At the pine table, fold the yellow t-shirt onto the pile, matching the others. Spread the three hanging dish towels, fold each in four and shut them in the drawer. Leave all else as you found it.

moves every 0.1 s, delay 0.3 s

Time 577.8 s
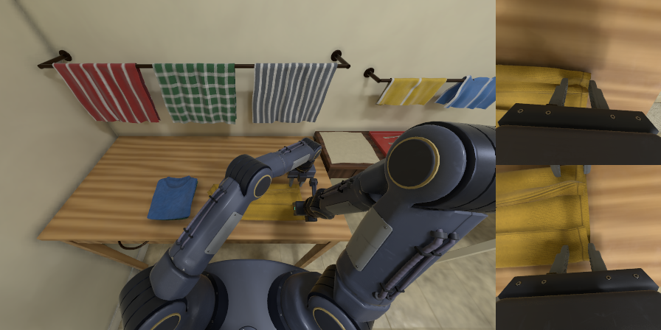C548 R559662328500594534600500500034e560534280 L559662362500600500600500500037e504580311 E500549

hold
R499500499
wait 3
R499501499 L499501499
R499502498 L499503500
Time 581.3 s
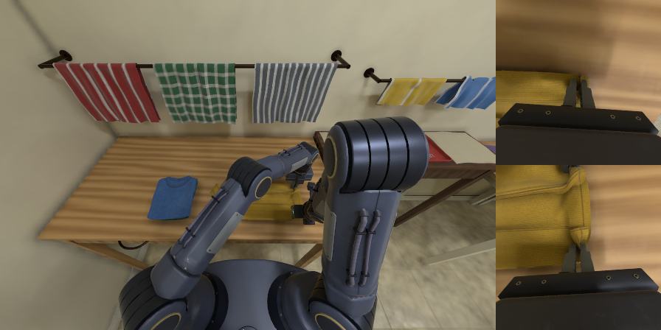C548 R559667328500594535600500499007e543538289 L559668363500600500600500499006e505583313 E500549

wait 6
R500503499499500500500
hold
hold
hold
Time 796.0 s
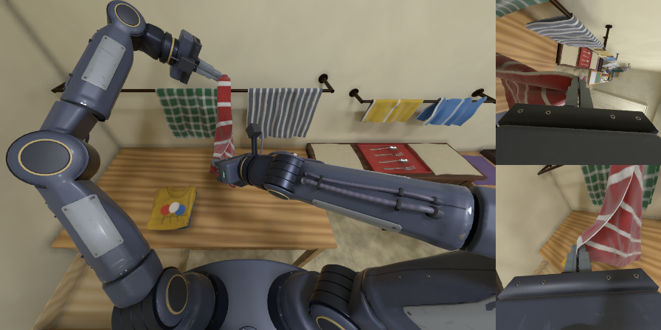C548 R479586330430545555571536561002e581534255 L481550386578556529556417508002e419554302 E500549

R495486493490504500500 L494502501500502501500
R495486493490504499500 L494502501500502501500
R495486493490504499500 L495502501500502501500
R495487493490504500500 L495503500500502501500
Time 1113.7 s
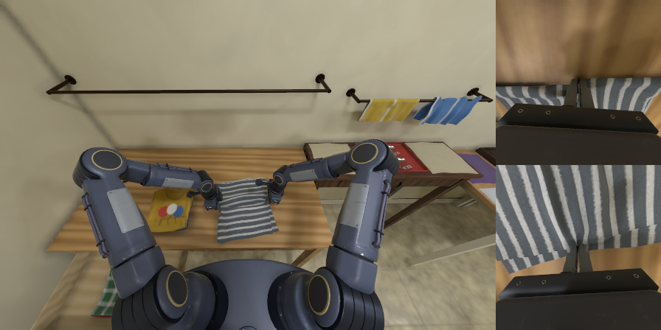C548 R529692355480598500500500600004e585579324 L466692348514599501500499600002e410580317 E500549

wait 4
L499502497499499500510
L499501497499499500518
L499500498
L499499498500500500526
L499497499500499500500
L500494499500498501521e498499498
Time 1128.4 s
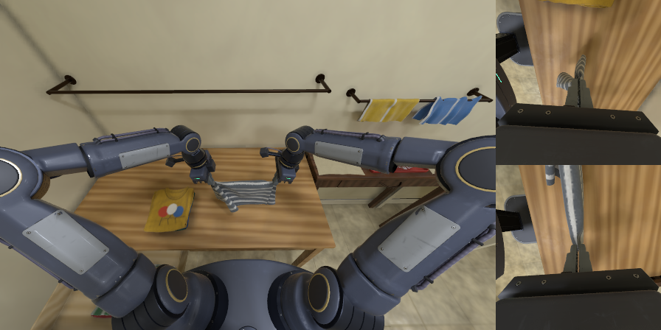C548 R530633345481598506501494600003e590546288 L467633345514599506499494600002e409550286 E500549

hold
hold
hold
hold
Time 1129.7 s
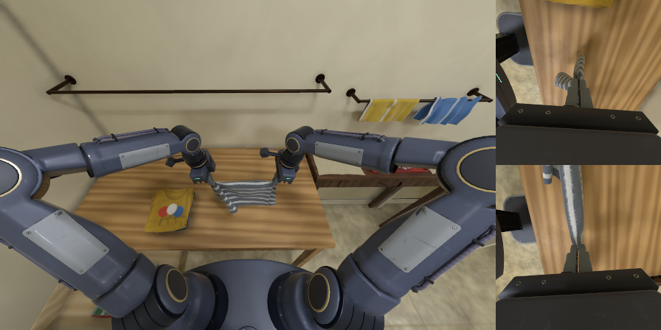C548 R530633345481598507501493600003e590546288 L467633345514599506499494600002e409550286 E500549

L500499499503500505500
L500499499504500507500
L501500499504500509500
L500500499505501511500
L500500499505501511500
L500499499506501511500
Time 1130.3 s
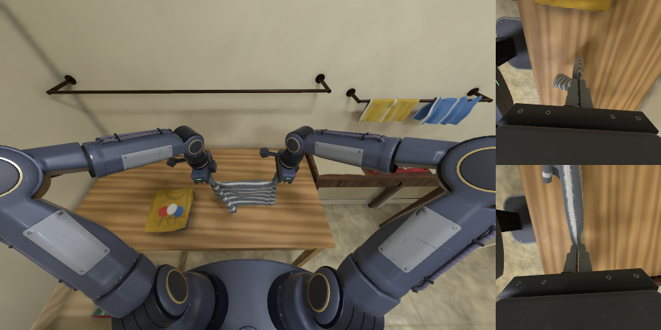C548 R530633345481598507501493600003e590546288 L467633345509599510499490600002e411549286 E500549

L500500498506500512500
L500499499506500512500
L500500499505501511500
L500500499505501511500e510502511
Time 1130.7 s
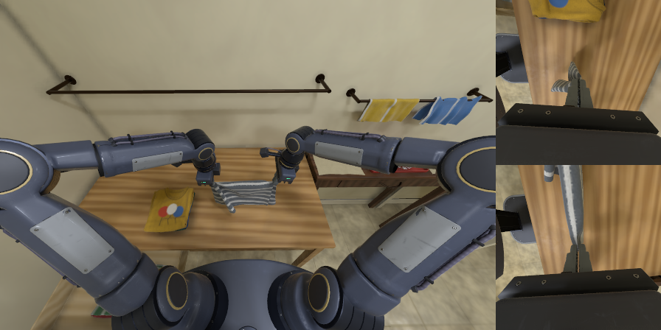C548 R530633345481598507501493600003e590546288 L467633345494598516503484599002e416547288 E500549

L500500499505501511500
L500499499505501510500
L500499498505501509500
L500500498504500507500
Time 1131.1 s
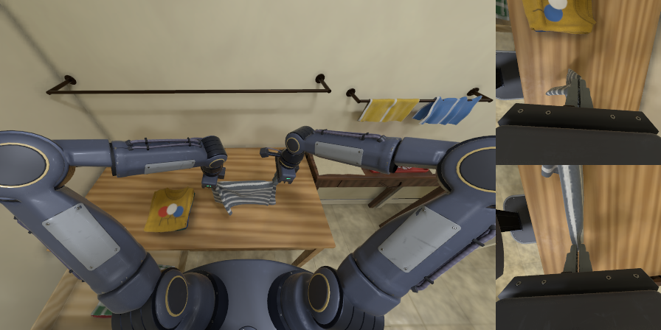C548 R530633345481598507501493600003e590546288 L467634345478595524507477597002e421546291 E500549

L500500499502500505500
L500500500501500503500
hold
L499499499
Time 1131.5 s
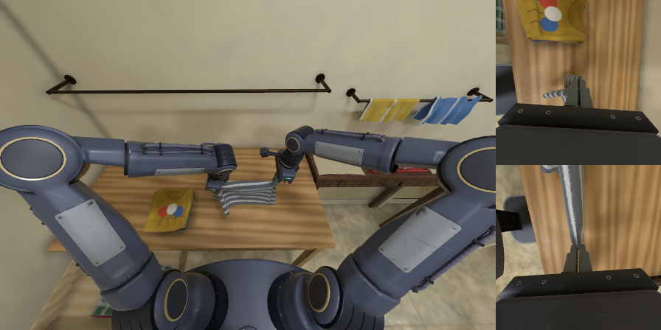C548 R530633345481598507501493600003e590546288 L467633345466589530511472595002e425546295 E500549

R500499498
hold
hold
hold
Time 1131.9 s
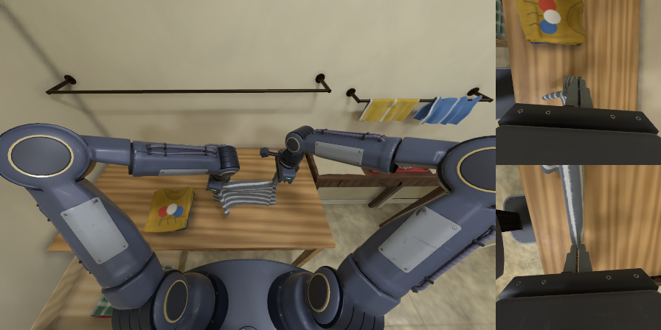C548 R530633345481598507501493600003e590546288 L467634345464588531511471595002e426546296 E500549

hold
hold
hold
hold
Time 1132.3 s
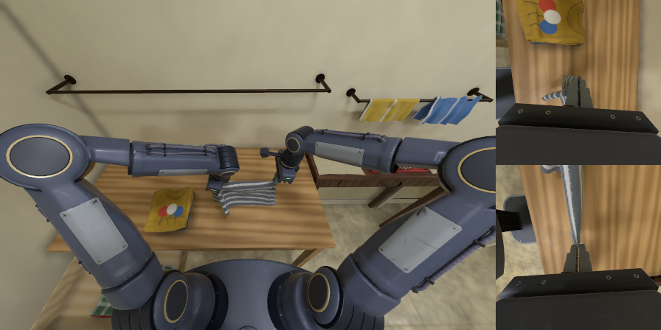C548 R530633345481598507501493600003e590546288 L467634345464588531511471595002e426546295 E500549

hold
hold
hold
hold
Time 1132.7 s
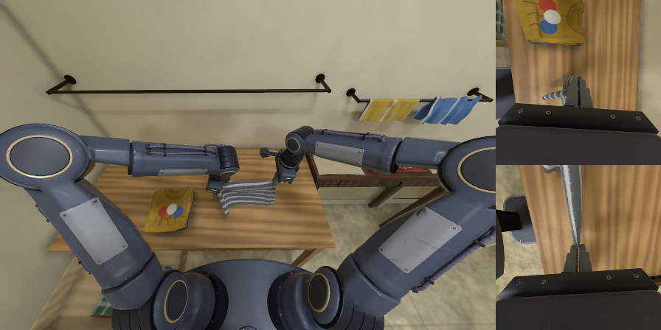C548 R530633345481598507501493600003e590546288 L467634345464588531511471595002e426546295 E500549

hold
hold
hold
hold
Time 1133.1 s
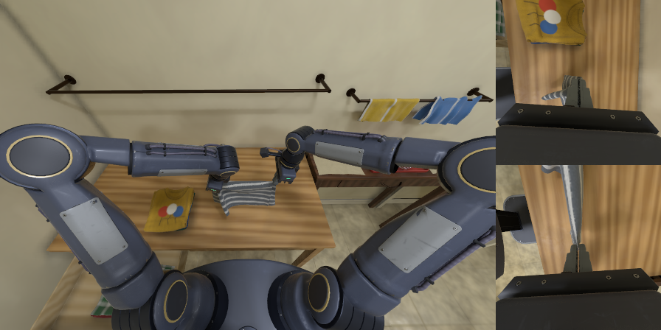C548 R530633345481598507501493600003e590546288 L467634345464588531511471595002e426546295 E500549

B498501500
B491504500
L500499498 B480509500
B469513500
B460518501
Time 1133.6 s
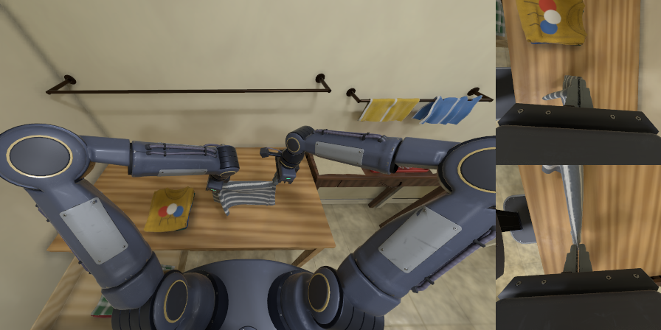C548 R530633345481598507501493600003e590546288 L467634345464588531511472595002e426546295 E500549

B452521501
B446524501
B439526501
B436528501
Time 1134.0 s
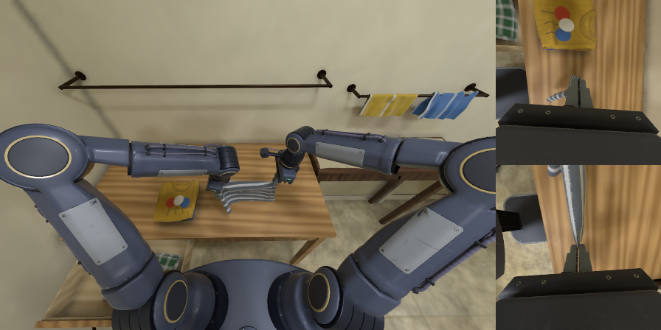C548 R530633345481598507501493600003e590545286 L467633344464588531511471595002e426546294 E500549

B436528500
B437528500
B438527501
B445525501
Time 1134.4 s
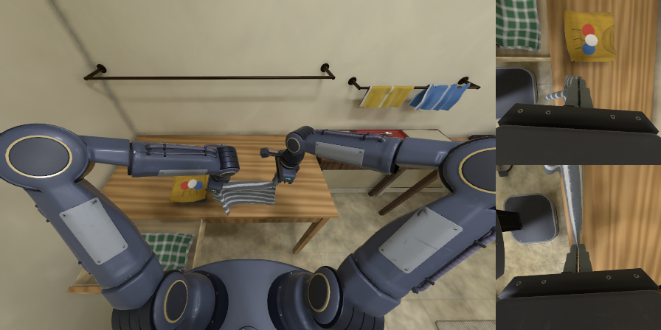C548 R530633345481598507501493600003e590545287 L467633345464588531511471595002e426546295 E500549

B450522501
B457519500
B467514500
B477510500
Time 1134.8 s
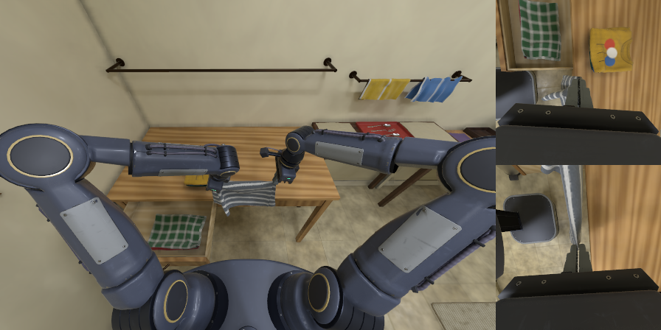C548 R530633346481598507501493600003e591546291 L467633345464588531511471595002e427546299 E500549

B488506501
hold
hold
hold
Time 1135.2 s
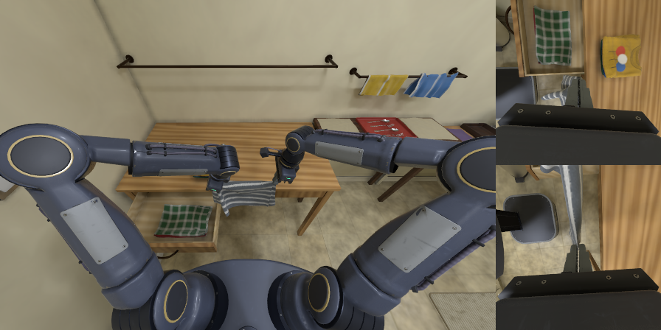C548 R530633346481598507501493600003e591546289 L467633345464588531511471595002e427546297 E500549

hold
hold
hold
hold
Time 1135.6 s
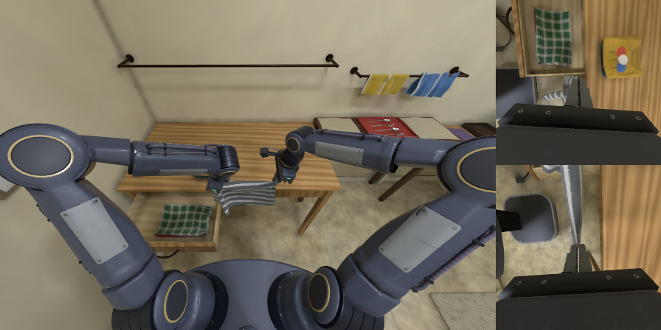C548 R530633345481598507501493600003e590546288 L467634345464588531511472595002e426546295 E500549

hold
hold
hold
hold
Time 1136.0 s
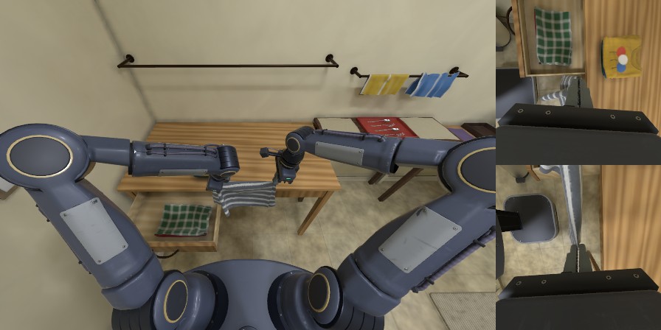C548 R530633345481598507501493600003e590546288 L467634345464588531511471595002e426546295 E500549

hold
hold
hold
hold
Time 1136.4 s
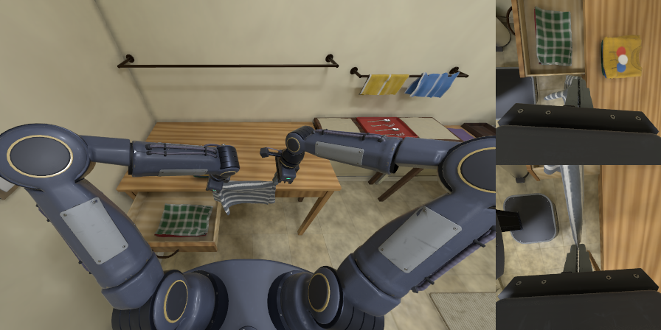C548 R530633345481598507501493600003e590546288 L467634345464588531511471595002e426546296 E500549

hold
hold
hold
hold
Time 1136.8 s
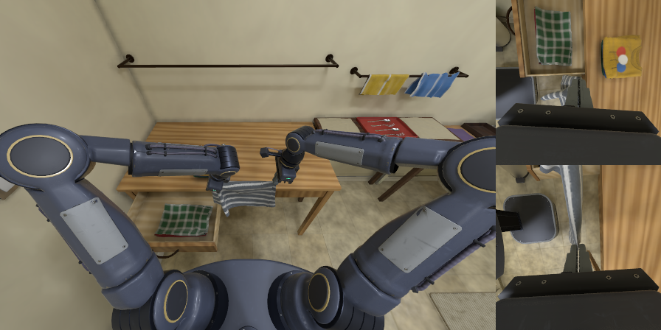C548 R530633345481598507501493600003e590546288 L467634345464588531511471595002e426546296 E500549

hold
hold
hold
hold
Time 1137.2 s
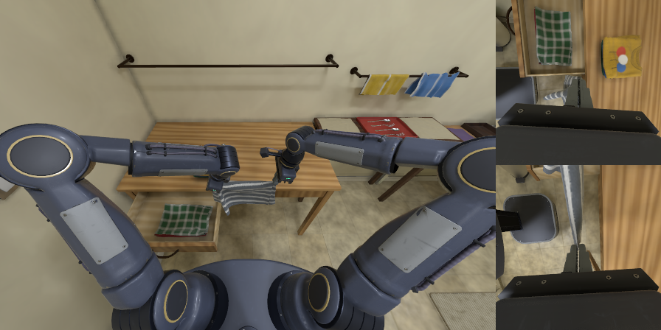C548 R530633345481598507501493600003e590546288 L467634345464588531511471595002e426546296 E500549

hold
hold
hold
hold
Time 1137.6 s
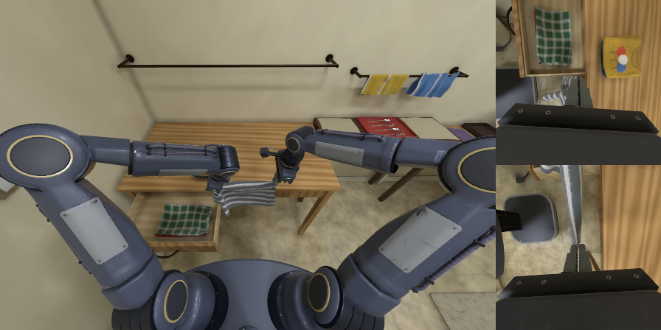C548 R530633345481598507501493600003e590546288 L467634345464588531511471595002e426546296 E500549

hold
hold
hold
hold
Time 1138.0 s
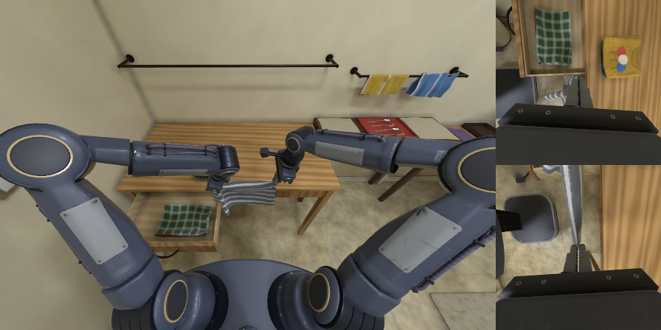C548 R530633345481598507501493600003e590546288 L467634345464588531511471595002e426546296 E500549

hold
hold
hold
hold
hold
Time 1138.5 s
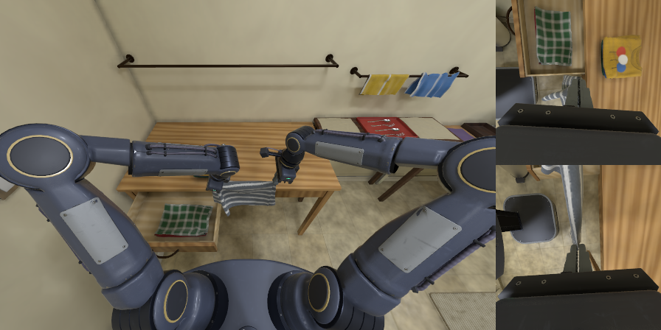C548 R530633345481598507501493600003e590546288 L467634345464588531511471595002e426546295 E500549

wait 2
R494500497 L494500497
R487500496 L487500496499500500500
R479501494 L479501494
R474501493501500500500 L474501493498499499500
R470502491 L471502493498499499500
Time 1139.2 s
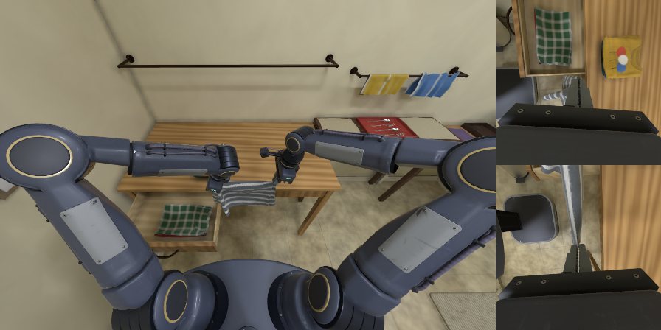C548 R529633345481598507501493600003e590546288 L467634345464588531511471595002e426546295 E500549

R469503491501501500500 L469503492498499499500
R468504491501501500500 L468504491498499499500
R469504491 L468504491
R468504490501500500500 L468504491498500500500
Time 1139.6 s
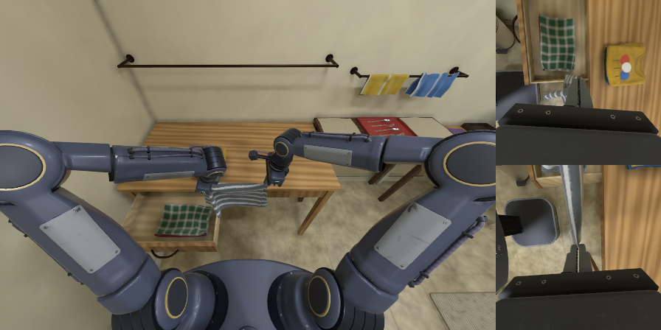C548 R520634343481598508501492600003e586546292 L457634343465589528510474596002e421544287 E500549

R469505490 L468504491498500500500
R469506490 L469505491498499499500
R469505491501500500500 L469505491498499499500
R469505491 L470505491498499499500
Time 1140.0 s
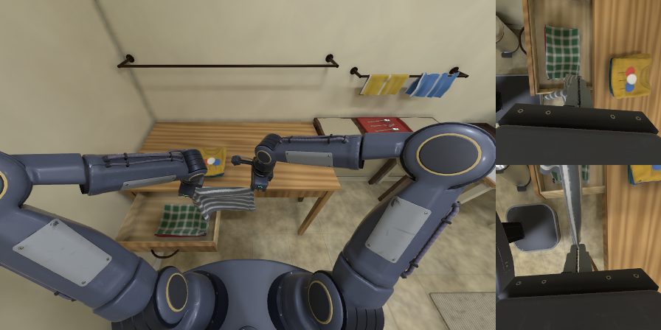C548 R506636339481598509502491600003e579546298 L444636339465590526509476597002e418541277 E500549

R470506490501501501500 L470506490498499500500
R470506489 L470506490498499500500
R469506489500500500500 L469506489497499500500
R469507489e474508513 L468506489497499500500
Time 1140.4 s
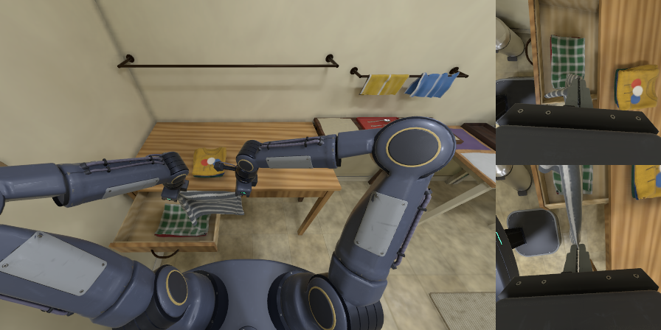C548 R493638336482598510502490600003e569547303 L431639336467592522508479597002e418539269 E500549

R469508489 L469507489
R469509488499500501500 L468508488498499501500
R470508488 L470508488498499501500
R470509488 L470510488497499500500
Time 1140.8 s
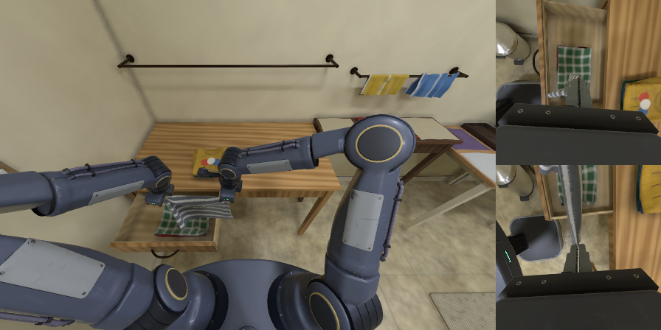C548 R481641332482598510502490600003e559549307 L418642332467593518507483598002e418538264 E500549

R471511488499499500500 L471511489497499500500e492504500
R473512489 L472512489e490505502
R474513491 L474513490498499500500
R476514492499500500500 L477514491498499501500
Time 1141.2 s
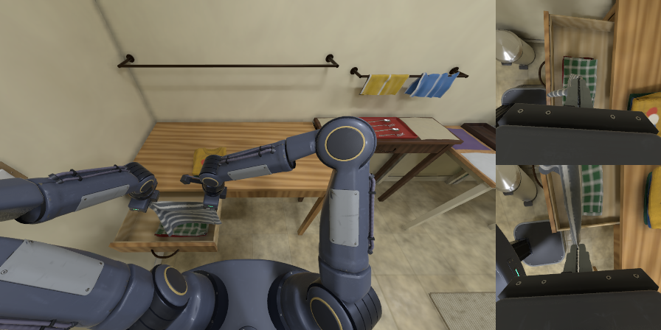C548 R468645327481598509502492600003e547552311 L405646327466593515506486599002e418538262 E500549

R478518493 L478516493497499501500
R482519494498500501500 L481518495
R486518495498499501500 L486518496498499500500
R491516497 L491516496498499500500
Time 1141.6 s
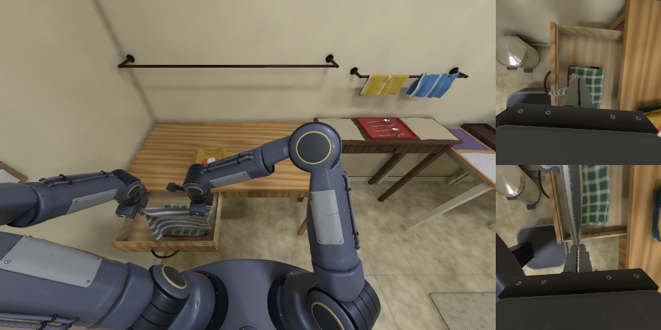C548 R456651323482598507501493600003e536557313 L394652324466593511504489599002e414540263 E500549

R494512498499500500500 L494511497
R498506498 L497505498
R500501498
L501499499
